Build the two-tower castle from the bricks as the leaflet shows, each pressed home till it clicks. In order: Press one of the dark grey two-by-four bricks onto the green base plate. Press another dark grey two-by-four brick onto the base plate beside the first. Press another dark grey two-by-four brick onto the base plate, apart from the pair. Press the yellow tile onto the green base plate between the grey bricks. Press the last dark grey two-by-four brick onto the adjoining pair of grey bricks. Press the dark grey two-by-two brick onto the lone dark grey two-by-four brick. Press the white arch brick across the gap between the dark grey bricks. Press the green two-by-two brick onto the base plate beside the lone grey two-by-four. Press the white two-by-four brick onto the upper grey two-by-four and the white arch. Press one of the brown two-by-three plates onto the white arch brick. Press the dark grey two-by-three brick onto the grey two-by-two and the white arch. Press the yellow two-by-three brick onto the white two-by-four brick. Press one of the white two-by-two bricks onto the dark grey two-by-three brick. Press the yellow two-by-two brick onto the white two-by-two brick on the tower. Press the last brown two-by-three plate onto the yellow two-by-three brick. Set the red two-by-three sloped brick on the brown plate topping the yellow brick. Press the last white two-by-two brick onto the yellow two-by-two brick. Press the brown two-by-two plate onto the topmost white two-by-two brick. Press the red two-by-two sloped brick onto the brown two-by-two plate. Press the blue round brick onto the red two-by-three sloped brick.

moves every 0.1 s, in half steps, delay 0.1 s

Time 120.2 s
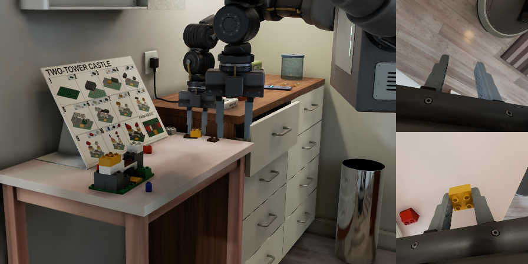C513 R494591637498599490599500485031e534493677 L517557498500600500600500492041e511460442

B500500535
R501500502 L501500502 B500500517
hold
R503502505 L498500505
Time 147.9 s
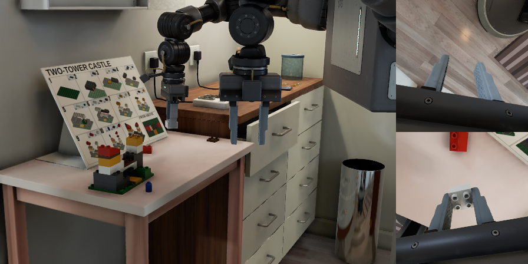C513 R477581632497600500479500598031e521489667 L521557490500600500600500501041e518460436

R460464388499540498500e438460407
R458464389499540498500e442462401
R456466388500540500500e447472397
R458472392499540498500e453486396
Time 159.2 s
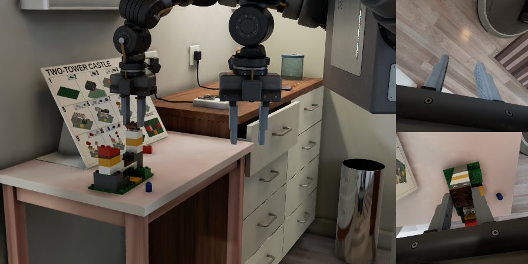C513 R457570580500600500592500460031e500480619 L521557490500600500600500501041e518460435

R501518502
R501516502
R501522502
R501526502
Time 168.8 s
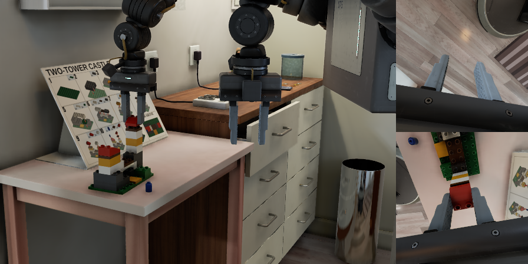C513 R457569581500600501408500539031e501473616 L521557490500600500600500501041e518460436

R500514500
R500520500
R498522501
R499520503499500498500
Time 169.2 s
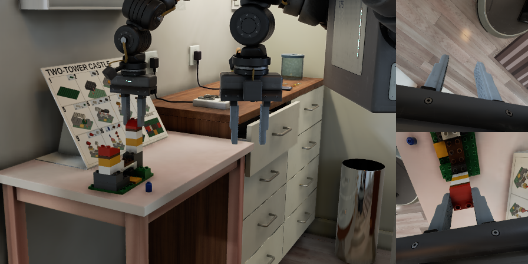C513 R457570581499600500408499539031e501474616 L521557490500600500600500501041e518460436

hold
hold
hold
R500510500
R500502500499500498511
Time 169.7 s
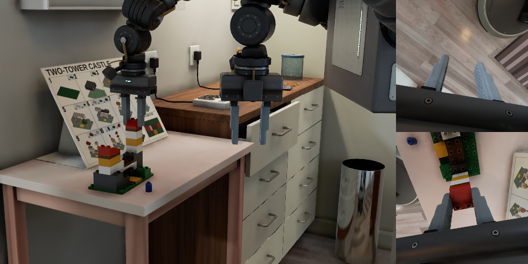C513 R457570581499600500408499539031e501474616 L521557490500600500600500501041e518460436

R500500500
hold
hold
R500494500
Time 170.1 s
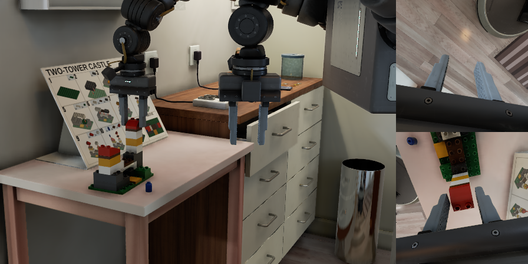C513 R457570581500600500408500539042e501474617 L520557490500600500600500501041e518460436

R499476498500502500500
R499460489500506500500
R502468457500524500500
R509490425500542500490
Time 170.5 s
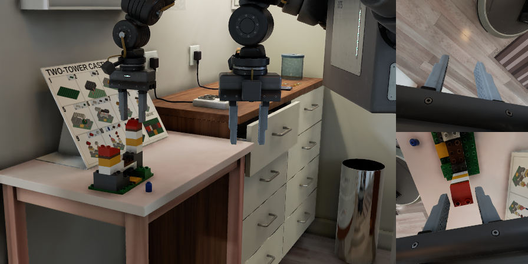C513 R457564579500600500410500543042e502471614 L521557490500600500600500501041e518460436

R522530412502554499500
R531564412502562499500
R537588420500562500500
R537592434498558501500
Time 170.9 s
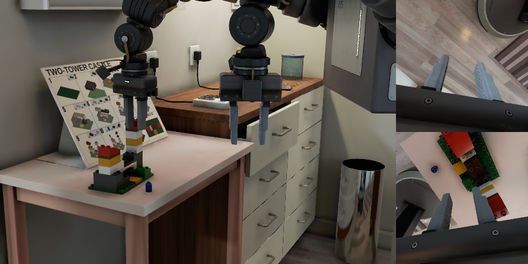C513 R462572561501600501434500575032e499482603 L521557490500600500600500501041e518460436

R533588449498548501500
R525576459500538500500
R517558474500522500500
R507542488500510500500
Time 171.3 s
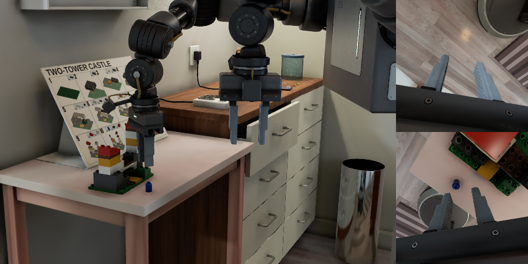C513 R468591550501600500462500593032e498495596 L521557490500600500600500501041e518460436

R502522499
hold
hold
hold
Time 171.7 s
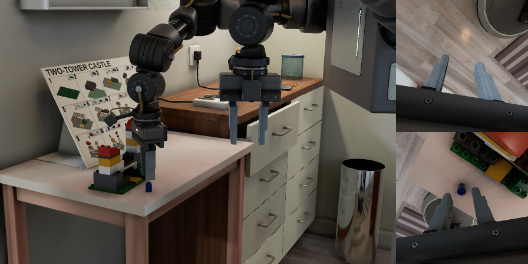C513 R468594550501600500464500593032e498498596 L521557490500600500600500501041e518460436

R502514499
R502528499501500502500
R502532499
R499526498498500501469
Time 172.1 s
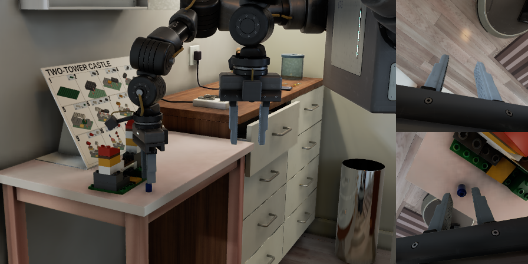C513 R469598550500600501464500593032e498501595 L521557490500600500600500501041e518460436

R500518500
R501508502
R500502500
hold
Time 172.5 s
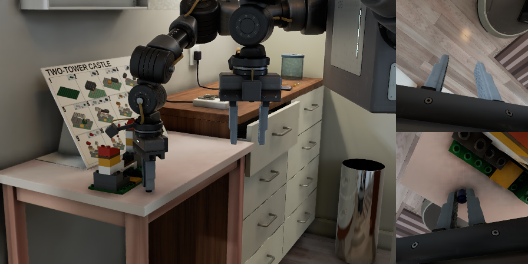C513 R469601550500600500464500593015e498503595 L521557490500600500600500501041e518460436

hold
hold
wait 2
R500480500500498500500
R498456501500492500500
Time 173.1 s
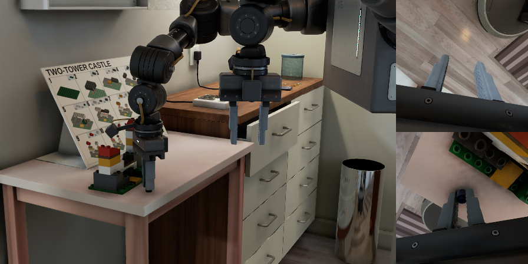C513 R469598549500600500463500593014e498502595 L520557490500600500600500501041e518460436

R492430502500476500500e498438505
R485414501500458500500
R468406498502444499500
R450410497502436499500
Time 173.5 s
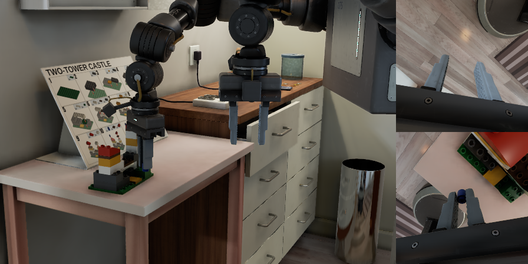C513 R465583550500600500439500579014e499487595 L521557490500600500600500501041e518460435

R435428498500438500500
R428446497500444500500
R435466498500456500500
R445478497501468502500e510520442
